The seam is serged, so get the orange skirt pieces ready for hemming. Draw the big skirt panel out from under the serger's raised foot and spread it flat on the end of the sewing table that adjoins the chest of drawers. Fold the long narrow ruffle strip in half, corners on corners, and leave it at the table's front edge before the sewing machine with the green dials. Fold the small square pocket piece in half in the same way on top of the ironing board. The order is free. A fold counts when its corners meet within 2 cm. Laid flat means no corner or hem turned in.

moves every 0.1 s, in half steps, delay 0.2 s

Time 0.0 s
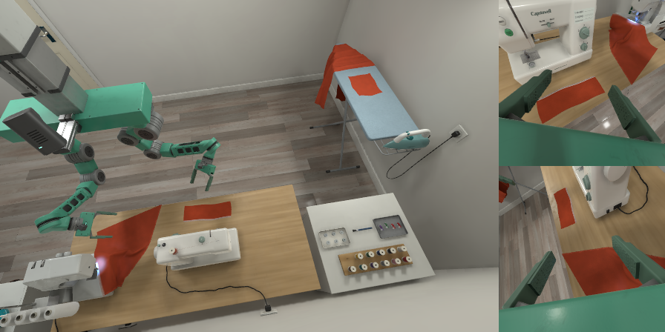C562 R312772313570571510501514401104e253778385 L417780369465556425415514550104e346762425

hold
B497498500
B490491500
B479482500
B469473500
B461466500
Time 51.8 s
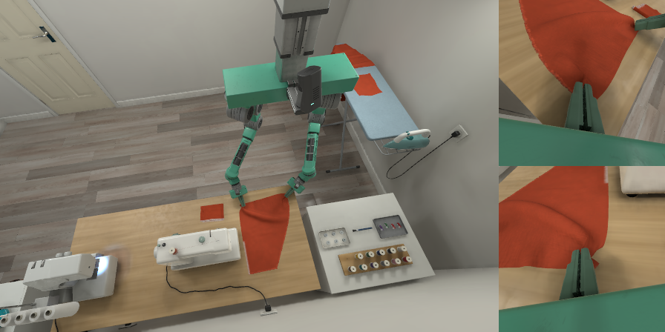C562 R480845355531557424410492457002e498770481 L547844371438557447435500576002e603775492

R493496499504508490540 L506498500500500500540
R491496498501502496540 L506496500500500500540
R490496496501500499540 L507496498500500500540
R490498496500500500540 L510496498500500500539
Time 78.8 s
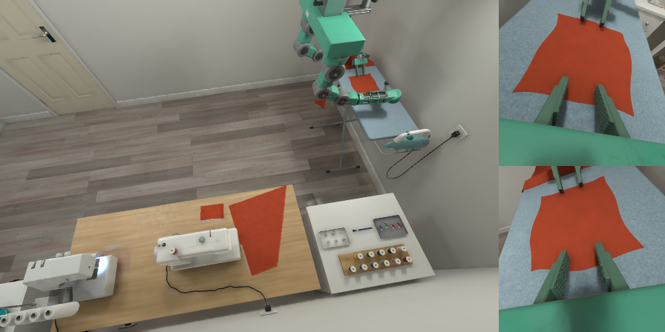C562 R734809580486557581599500517045e648766526 L727809624514557419401500483045e627767649

R500502500500500500490 L500502500500500500490
R500504500500500500490 L500506500500500500490
R500506500500500500490 L500506500500500500490
hold
R499506499500500500490 L499508499501500501490
R499506499497500500490 L497506500501500501490
R499508499497500500490 L497508500501500501490
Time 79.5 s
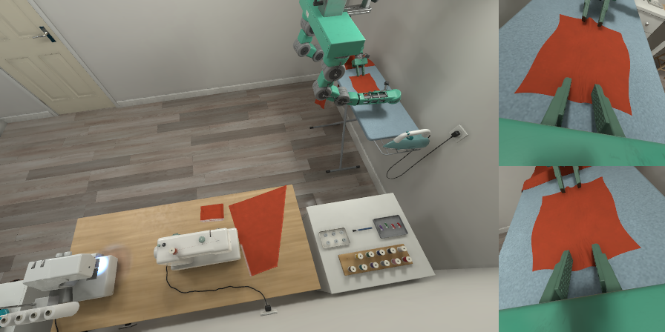C562 R734809580486557581599500517035e649766526 L727809624514557419401500483033e627767649

R499506499499500501490 L497508500500500500490
R499506499500500500490 L497506500500500500490
R497506497500500500490 L497508500500500500490
R497506497499500499493 L499506501501500501493
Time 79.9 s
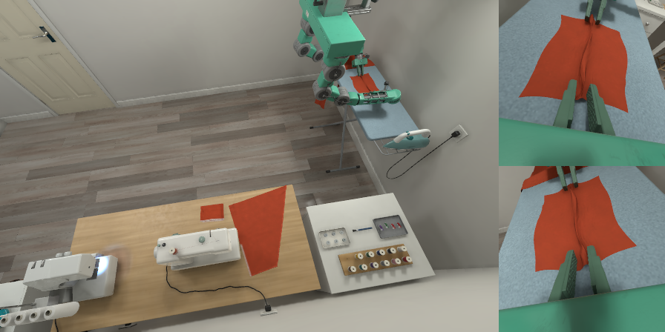C562 R734810580486557581599500517016e649766526 L727809624514557419401500483017e627767649

R499506499499500501495 L499506501501500501495
R499504499
hold
L496504502
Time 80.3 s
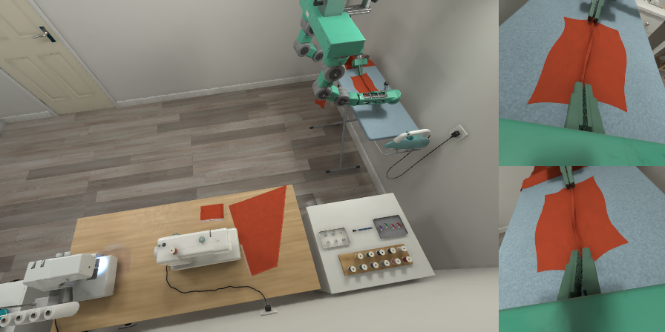C562 R734810581486557581599500517005e648766526 L727810624514557419401500483002e627767649

hold
L496502502
R499498499 L496500502
R499488499 L499488501
R500474497 L499474501
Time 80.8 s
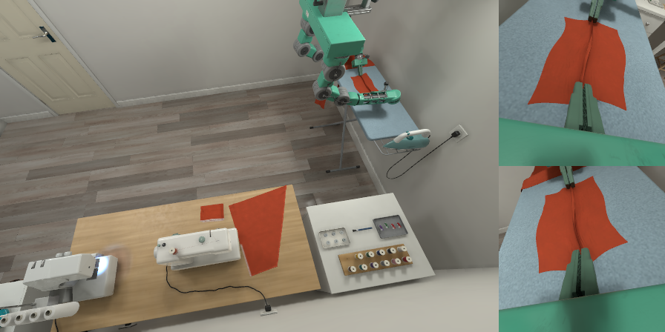C562 R734810580486557581599500517002e649766526 L727810624514557419401500483002e627767649

R500456497 L501456501
R503444497 L500444500
R506432500499498499500 L507432501
R516422501 L517422502
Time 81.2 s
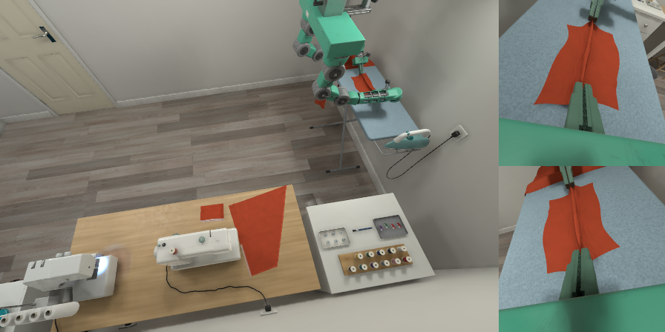C562 R734803580486557581599500517002e648764526 L726803624514557419401500483002e627766649

R534418504 L534422507
R550428507 L550426507
R567450512 L566452511
R576474512 L577474513
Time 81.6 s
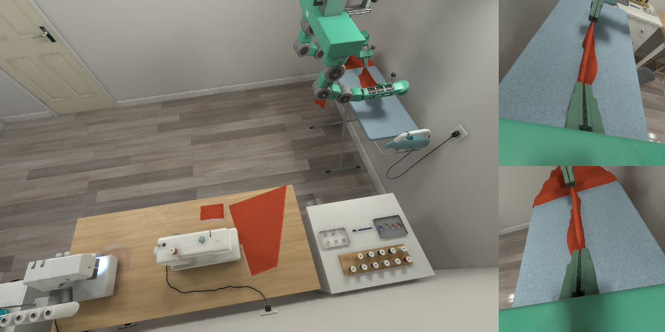C562 R738790581486558580599500517002e651760526 L731790625514557419401500483002e630762650

R573492512 L573492515
R561498510 L563496511
R537500507 L534502507
R516502501 L514502502
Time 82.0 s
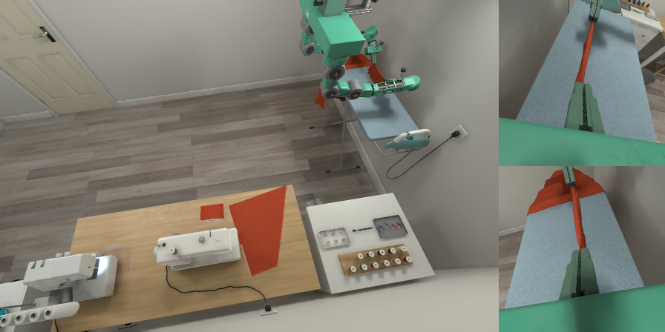C562 R753784584485558580598500518002e668752528 L746784627513557419401500483002e646754654

hold
hold
hold
hold
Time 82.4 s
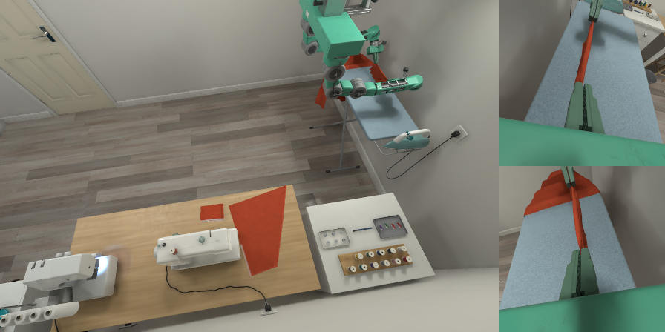C562 R755785584486558580598500517002e669751528 L747785627514557419401500483002e647754654

hold
R501502499 L500502500
hold
hold
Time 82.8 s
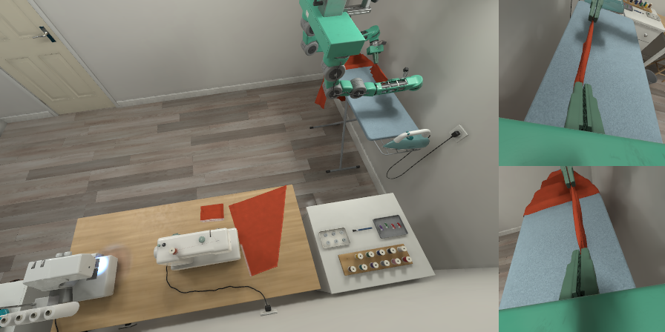C562 R755785584486558580598500517002e669751528 L747785627514557419401500483002e647754654

hold
hold
R483506495501500499500e500498500 L483508498501500499500e483520495
R466514493501500496500e459534495 L466514496501500496500e483518495
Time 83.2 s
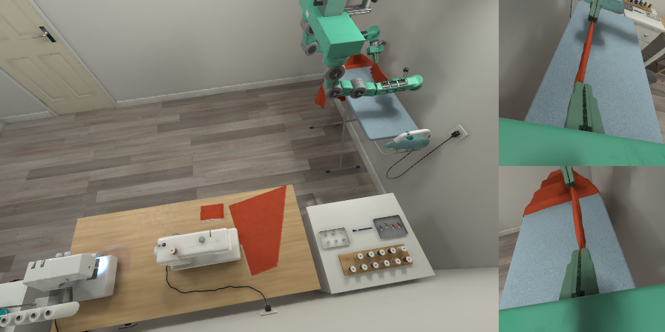C562 R755785584486558580598500517002e670751528 L748785627514557419401500483002e647754654

R446524489501502493500e466532496 L446524491501500493500e443538486
R434528489502502491500e425556494 L436528491502500491500e458524489
R433526488504502490500e450530496 L430530491501500490500e420544482
R427532488502500489500e412552493 L429530490502500489500e451526488
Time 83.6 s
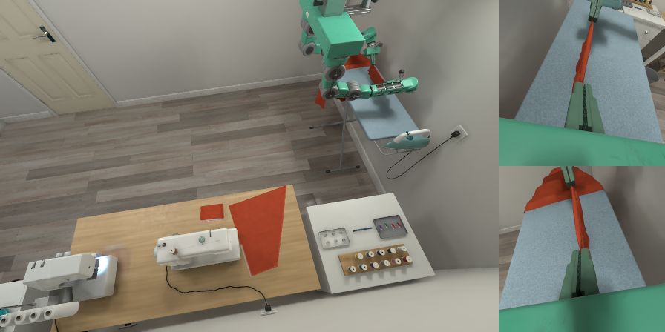C562 R748788582487558581598497517002e663755527 L741788626515557420401503483002e642757653

R427532488502500486500e446528497 L426534490502498486500e408544476
R426536487503500481500 L429532490503498481500
R433536488504502474500 L429538490504500474500
R433540488505502467500 L436536491504502469500
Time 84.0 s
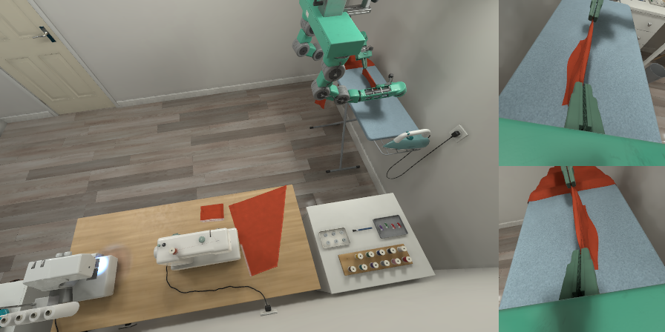C562 R733794580493557582598487517002e643764526 L725795624522557421402513483002e621767648

R441538490505500467500 L443536492505500467500
R449534491506500470500 L450532493506500470500
R461526492506500476500 L460526494504500474500
R470520494503500481500 L469520496502500480500
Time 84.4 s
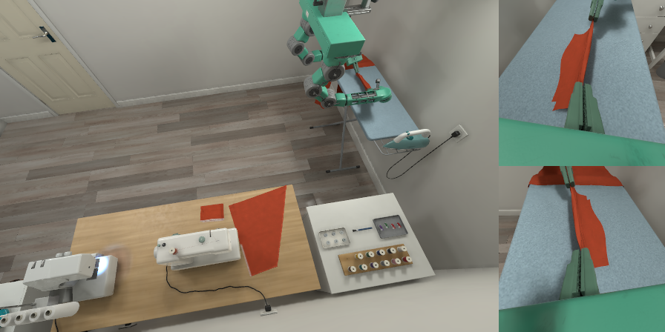C562 R721802578506554584593466515002e623769525 L714802622533554423407534484002e603771643

R484510497502500489500 L483512498502500489500
R494504497 L494504500
hold
hold
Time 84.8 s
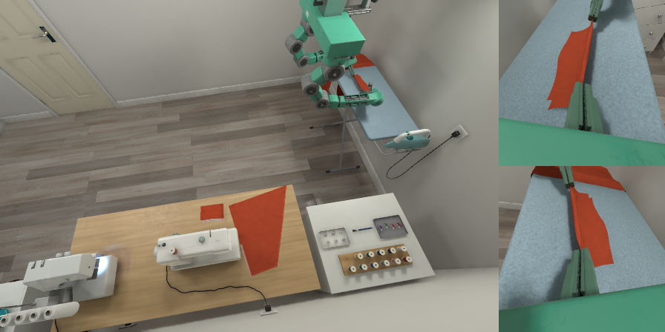C562 R717804577511551585589457514002e616771525 L709805621538552423411542485002e596772640

hold
R497498500500500500540 L497498500500500500540
R496496499500500500540 L497496500500500500540
R496494499500500500540 L494494500500500500540
R494494497499500501540 L494494500500500500540
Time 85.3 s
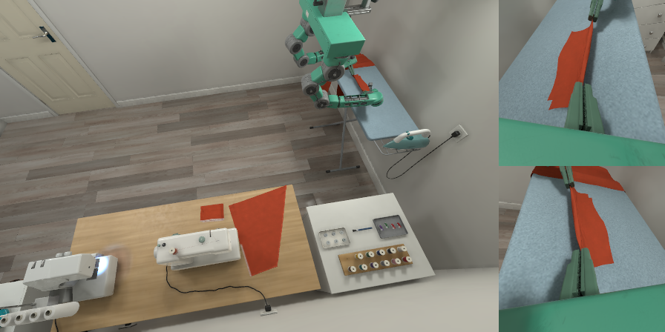C562 R717804577511551585589457514002e616771525 L710804621538552423411542485002e596772640

R494494497500500500540 L492496500500500500540
R491494498500500500540 L490496499500500500540
R487492499500500500540 L487492496500500500536
R486486498499500501540 L487486496500500503500
